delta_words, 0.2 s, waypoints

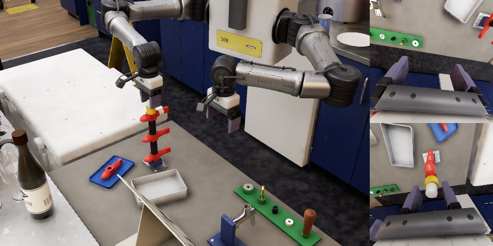R -133 721 1213, 0 100 0, -60 0 80, 46. L 103 717 1080, 0 100 0, -60 0 80, 94. Base. Camera 974, -1 56 83, 100 2 0

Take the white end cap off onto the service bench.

R left 1 down 5 tipaway 0 L right 1 B500500500
